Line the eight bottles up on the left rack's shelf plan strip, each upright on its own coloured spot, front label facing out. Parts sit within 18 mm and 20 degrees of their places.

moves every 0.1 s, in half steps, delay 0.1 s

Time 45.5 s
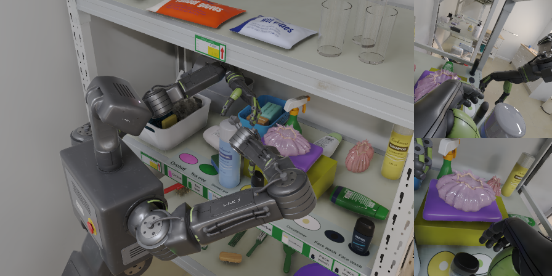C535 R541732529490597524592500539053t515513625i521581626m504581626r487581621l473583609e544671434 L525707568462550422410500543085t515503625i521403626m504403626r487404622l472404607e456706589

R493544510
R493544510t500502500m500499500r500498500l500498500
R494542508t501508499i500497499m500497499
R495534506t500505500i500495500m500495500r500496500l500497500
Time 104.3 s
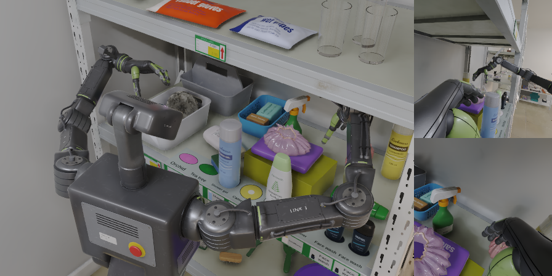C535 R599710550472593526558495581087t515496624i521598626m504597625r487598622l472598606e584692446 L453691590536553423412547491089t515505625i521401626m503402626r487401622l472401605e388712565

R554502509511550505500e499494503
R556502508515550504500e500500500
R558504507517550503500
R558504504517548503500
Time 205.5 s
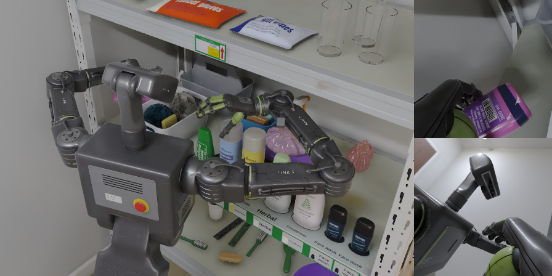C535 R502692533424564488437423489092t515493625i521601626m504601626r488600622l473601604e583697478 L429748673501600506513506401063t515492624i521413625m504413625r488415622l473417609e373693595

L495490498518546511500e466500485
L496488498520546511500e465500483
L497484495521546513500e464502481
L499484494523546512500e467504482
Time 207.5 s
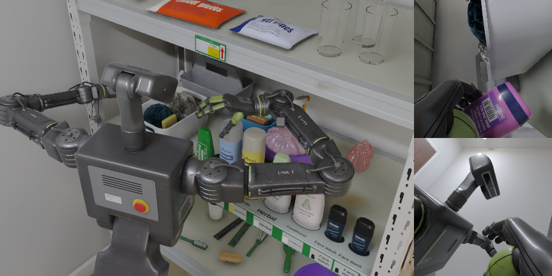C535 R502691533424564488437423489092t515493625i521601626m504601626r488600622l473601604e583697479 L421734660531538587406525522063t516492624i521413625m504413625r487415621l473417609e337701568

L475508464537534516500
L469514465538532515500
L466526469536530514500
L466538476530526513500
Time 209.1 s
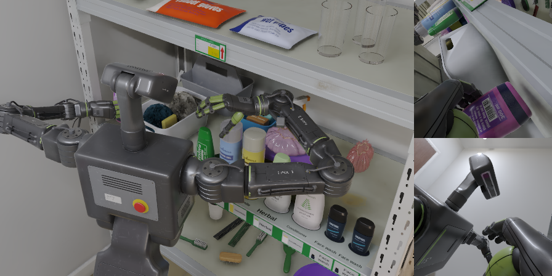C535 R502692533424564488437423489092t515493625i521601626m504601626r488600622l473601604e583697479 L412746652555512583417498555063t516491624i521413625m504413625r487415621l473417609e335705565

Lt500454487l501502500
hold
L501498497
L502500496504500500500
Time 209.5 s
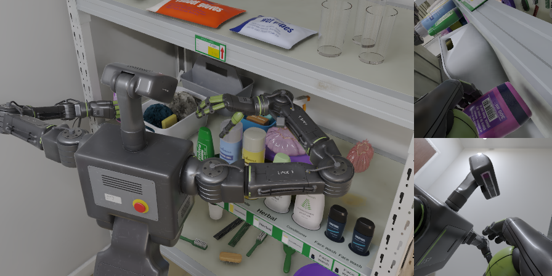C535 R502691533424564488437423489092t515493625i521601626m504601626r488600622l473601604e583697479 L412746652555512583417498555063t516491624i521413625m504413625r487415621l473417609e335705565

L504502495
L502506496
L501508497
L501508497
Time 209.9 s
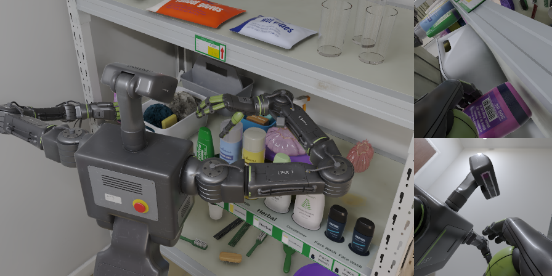C535 R502691533424564488437423489092t515493625i521601626m504601626r488600622l473601604e583697479 L413748651554510583417497555063t516491624i521413625m504413625r487415621l473417609e335706565

L502506496
L500508496
L500508496
L501508497
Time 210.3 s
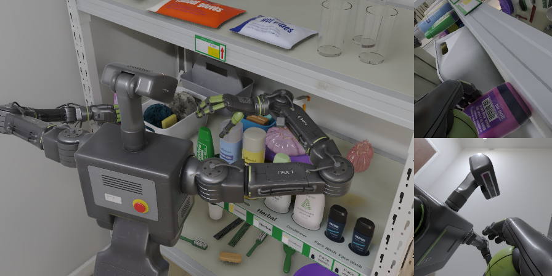C535 R502691533424564488437423489092t515493625i521601626m504601626r488600622l473601604e583697479 L413750651555510583417498555063t516491624i521413625m504413625r487415621l473417609e336706566

L501496497
hold
hold
hold
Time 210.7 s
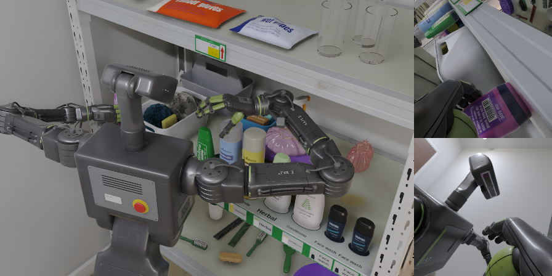C535 R502692533424564488437423489092t515493625i521601626m504601626r488600622l473601604e583697479 L413750651554510583417497555063t515492624i521413625m504413625r487415621l473417609e336706566

hold
hold
Lt499468495i500518499m501510499r501505500l500501500
Lt500492500i500504500m500502500r500501500
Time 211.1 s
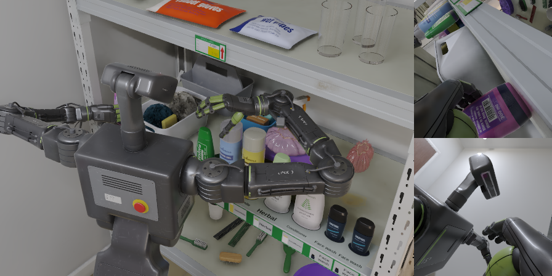C535 R502691533424564488437423489092t515493625i521601626m504601626r488600622l473601604e583697479 L413750651555510583417497555063t515492624i521413625m504413625r487415621l473417609e336706566

Lt500501500i500499500m500499500r500498500l500498500
Lt500503500i500496500m500497500r500496500l500497500
Lt499506499i500494500m500494500r500493500l500494500
Lt499513499i500488500m500486500r500488500l500490498
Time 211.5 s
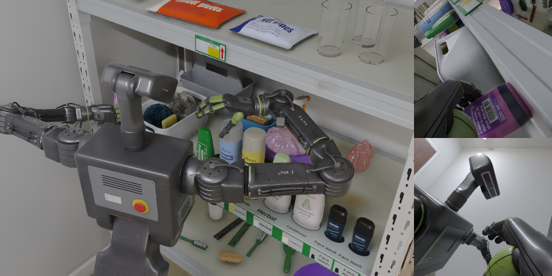C535 R502691533424564488437423489092t515493625i521601626m504601626r488600622l473601604e583697479 L413750651555510583417497555071t516497624i521410625m504411625r487412622l473414609e336706566

Lt499512499i500492500m500491500r500492500
Lt500504501i500498500m500498500l500493497
Lt500498501
Lt501496501
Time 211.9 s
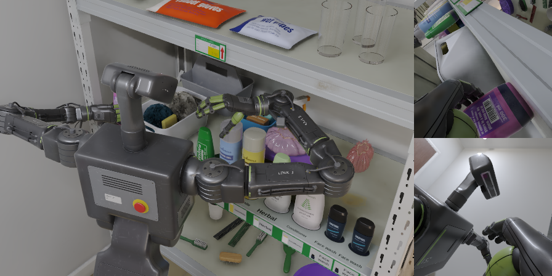C535 R502691533424564488437423489092t515493625i521601626m504601626r488600622l473601604e583697479 L413750651555510583417497555089t515507624i521402626m504402626r487403622l473404607e336706566

hold
hold
L489494481m500499500r500499500l499497499
L477490460t500501500
L464480445
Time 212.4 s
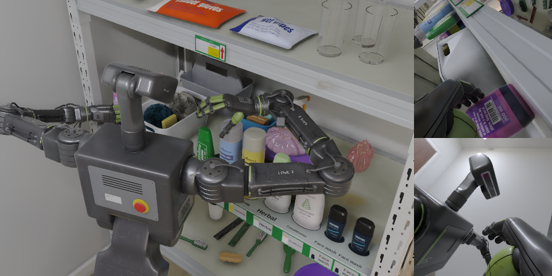C535 R502692533424564488437423489092t515493625i521601626m504601626r488600622l473601604e583697479 L410749648554511583416497555087t515504625i521402626m504402626r487402622l472402606e333706562

L462464441
L473434456502500499500
L487406477t500494500i500505500m500505500r500506500l500504502
L499394494499498498500t500488500i500511500m500511500r500512500l500510504
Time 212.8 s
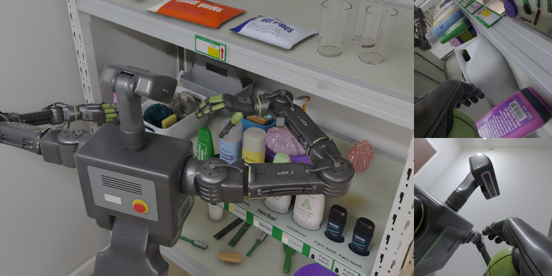C535 R502691533424564488437423489092t515493625i521601626m504601626r488600622l473601604e583697479 L404736639554510583416497555085t515504625i521404626m504403626r487403622l472402606e327704549

L506392503497496495500i500511500m500511500r500512500l500510503
L517398513492486486500t500490500i500510500m500511500r500505500l501510502
L527406524487476477500t500495500i500501500m500502500r500504500l500504500
L532426532483472470500t501480498i499509499m500505499r500504500l500502500
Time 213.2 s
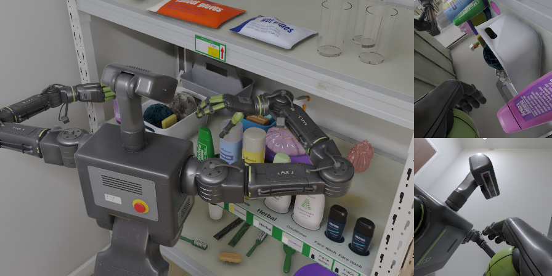C535 R502691533424564488437423489092t515493625i521601626m504601626r488600622l473601604e583697479 L407715642546510588411508546059t515491625i521416626m504416626r487414622l473415609e326703547

L531444535478470469500t500500499i500500499m500501500
L525460536473468469500t501484498i500511499m500508499
L520470535470466471500t499507500i500498500m500501500
L514480533468466477500
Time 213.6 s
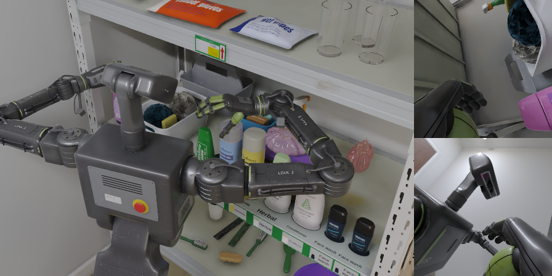C535 R502692533424564488437423489092t515493625i521601626m504601626r488600622l473601604e583697479 L412706650528520594408535520042t516479624i521423625m504421625r487418622l472415609e328703553

L510486529468468479500t499509501
L508492526466470480500
L506496522462470482500
L503498517460470486500
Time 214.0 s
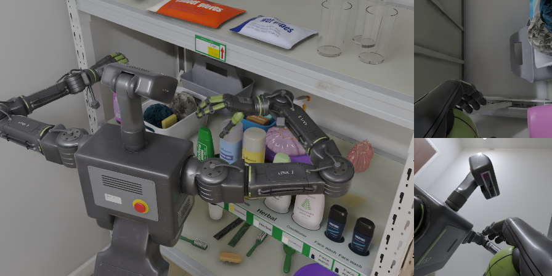C535 R502692533424564488437423489092t515493625i521601626m504601626r488600622l473601604e583697479 L414706657511542590413549488054t515488624i521418625m504419625r487418622l472415609e331701559

L502502512460470490500
L505506504458472494500e524494539
L503508498456474495500
L504512491455476498500
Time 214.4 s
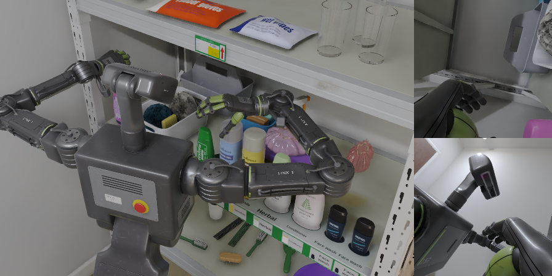C535 R502692533424564488437423489092t515493625i521601626m504601626r488600622l473601604e583697479 L414709658497568573422544455054t515488625i521418625m504419625r487418622l472415609e336699567

L504512486454476501500
L505516481453478502500
L507518475453480502500
L506516474456484504500
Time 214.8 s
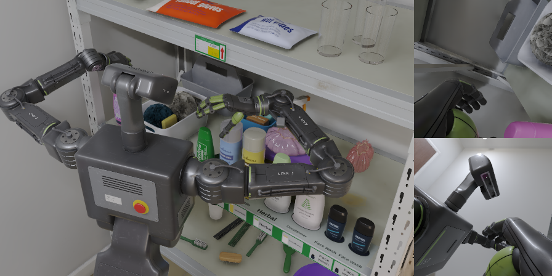C535 R502691533424564488437423489092t515493625i521601626m504601626r488600622l473601604e583697479 L415713653487589544431523432054t515488625i521418625m504419625r487418622l472415609e343695575

L505514472459486505500
L504512475466490505500
L503508480475492505500
L500502488486496503500
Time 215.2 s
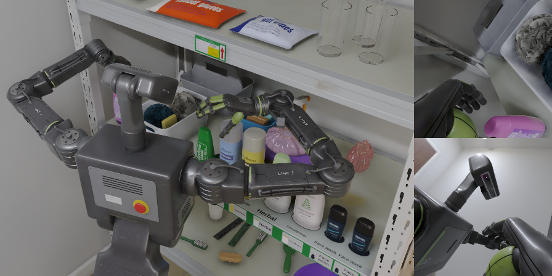C535 R502692533424564488437423489092t515493625i521601626m504601626r488600622l473601604e583697479 L416717648481596519436502423054t515488625i521418625m504419625r487418622l472415609e348693580

hold
hold
L499498498
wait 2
L499500498
hold
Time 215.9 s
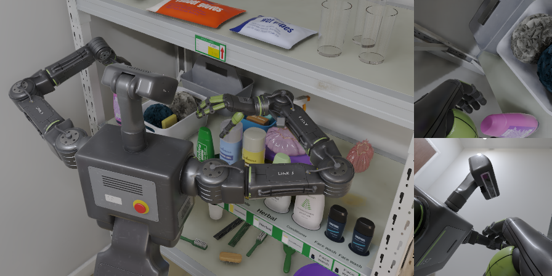C535 R502692533424564488437423489092t515493625i521601626m504601626r488600622l473601604e583697479 L416717647480597517437500423054t515488625i521418625m504419625r487418622l472415609e349692580

hold
hold
L496516500
L493532504
L492544507
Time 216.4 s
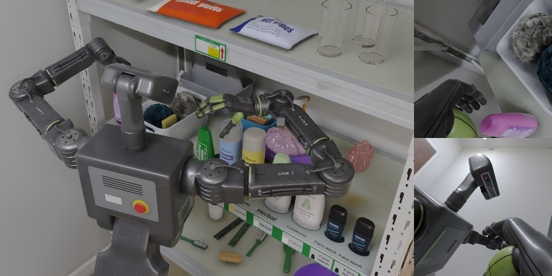C535 R502692533424564488437423489092t515493625i521601626m504601626r488600622l473601604e583697479 L415720647480597517437500423054t515488625i521418625m504419625r487418622l472415609e348694580

L491546508500498500500t500498500r500502500l500502500
L492542507t501491499i500504500m500502500
L493532504t500495500i500505500m500505500r500505500l500504500
L497520502i500505500l500504500
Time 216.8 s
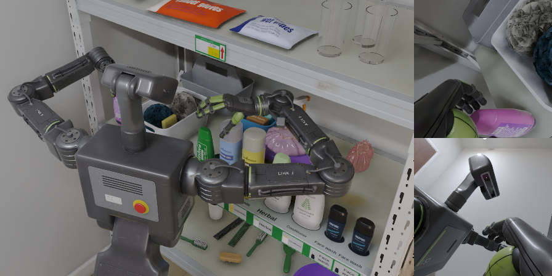C535 R502692533424564488437423489092t515493625i521601626m504601626r488600622l473601604e583697479 L414728649480597516437500422051t515485624i521419625m504419625r487419622l472417609e347696579

L497512499t500491499i500505500
Lt500500499i500500501m500500501
Lt500502500i500500501m500501500
Li500499500
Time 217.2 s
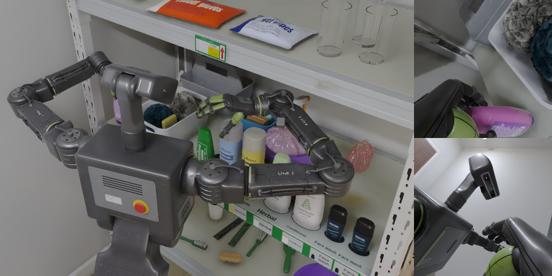C535 R502692533424564488437423489092t515493625i521601626m504601626r488600622l473601604e583697479 L413732650480597516437500422038t515478624i521425625m504423625r487423622l472421609e347698579

Lt500490501i500513500m500512500r500512500l500511500
Li500514499m500512500l500512500
Lt500488500i500510500m500512500r500512500l500511500
L499498498t501495498i500503498m500499499r500504500l500504500
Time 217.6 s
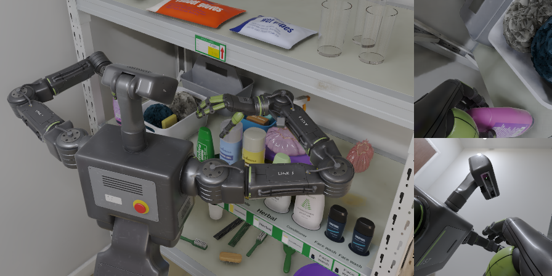C535 R502692533424564488437423489092t515493625i521601626m504601626r488600622l473601604e583697479 L413732650480597516437500422027t515475625i521433626m504433626r487434622l472431609e347698579

Lt502481494i500509497m500501498
Lt503469487i499516494m501505496
L499494498t503469487i499518494m501508497
L499488498t503469487i499522493m500511496r501506498l500503500
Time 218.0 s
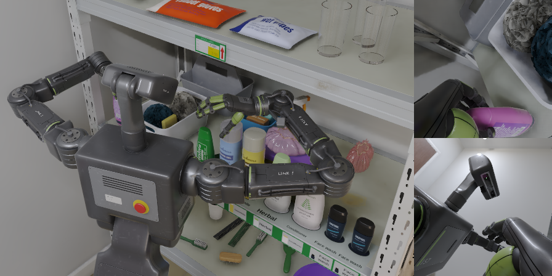C535 R502692533424564488437423489092t515493625i521601626m504601626r488600622l473601604e583697479 L413732650480597516437500422025t515472624i521432626m504432625r487436622l472434609e347698579

L501478497t503470488m500512496r501507498
L501468497
L501466497
L501468497
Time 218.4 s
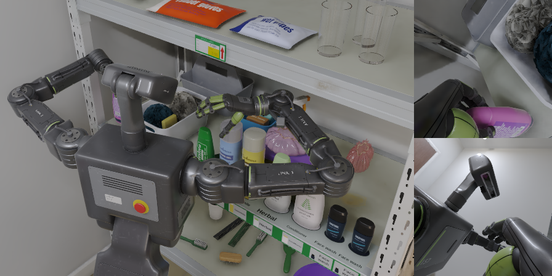C535 R502692533424564488437423489092t515493625i521601626m504601626r488600622l473601604e583697479 L413728650480597516437500422024t517471624i521432626m504433625r488438621l472437609e347696579

L501478497
L501488497t501469487m501509497
hold
hold
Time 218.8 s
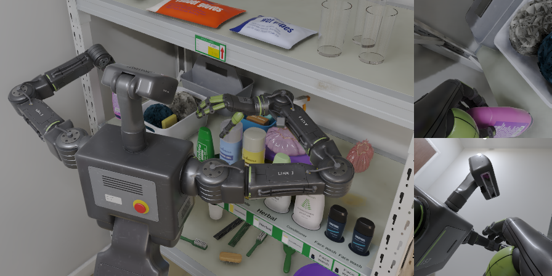C535 R502692533424564488437423489092t515493625i521601626m504601626r488600622l473601604e583697479 L413725650480597516437500422024t517472624i521432626m504433625r488438621l472437609e347696579

hold
hold
L500494496t500469487
hold
hold
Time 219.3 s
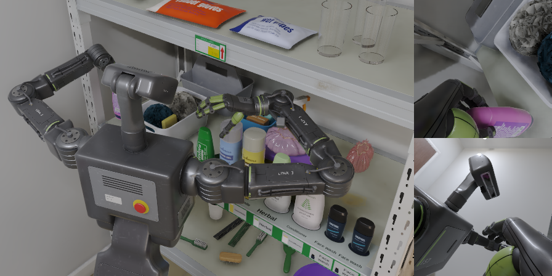C535 R502692533424564488437423489092t515493625i521601626m504601626r488600622l473601604e583697479 L413725650480597516437500422024t516472624i521433626m504433625r488438622l472437609e347696579

hold
L497480495500506500500
L494466490500514500500
L489462481500526500500
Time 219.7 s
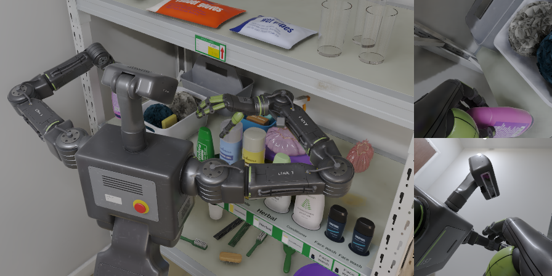C535 R502692533424564488437423489092t515493625i521601626m504601626r488600622l473601604e583697479 L413722649481597517434500425024t516472624i521433626m504433625r488438622l472437609e347695579

L485468474500540500500
L484472468502548499500
L484476463500552500500e477498476
L488480459500554500500
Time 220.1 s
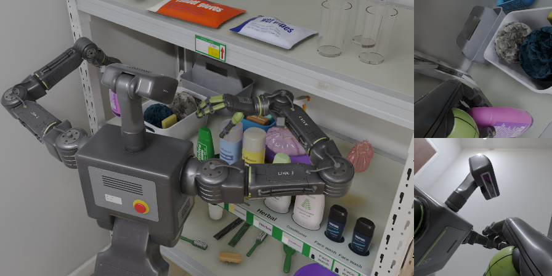C535 R502691533424564488437423489092t515493625i521601626m504601626r488600622l473601604e583697479 L410716643487597523413500451024t516472624i521433626m504433625r488438622l472437609e342695574

L492484458500554500500t499469487
L495494455500554500500
L497494454500554500500
L500496452500554500500
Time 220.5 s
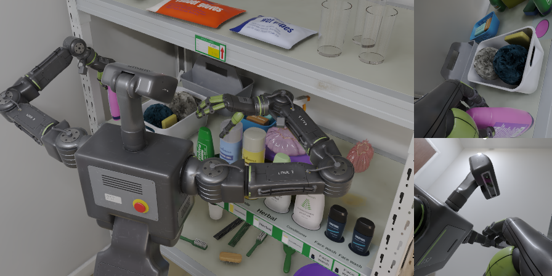C535 R502692533424564488437423489092t515493625i521601626m504601626r488600622l473601604e583697479 L409715634498596526401501489024t515472624i521433626m504433625r488438622l472437609e339697571

L504498450500554500500
L506500450500554500500
L510500448500554500500
L513500449500554500500
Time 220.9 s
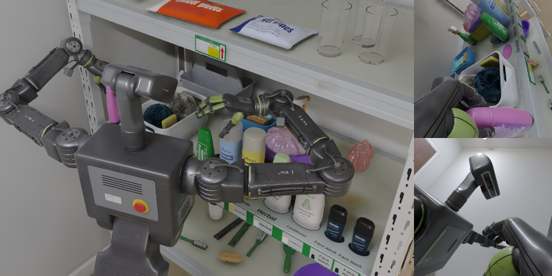C535 R502691533424564488437423489092t515493625i521601626m504601626r488600622l473601604e583697479 L410715624508596526404501529024t515472624i521433626m504433625r488438622l472437609e339698570

L514500448501554502500
L518502451499552503500e513496515
L521502451498550501500e513496515
L524500454500550500500e518494520
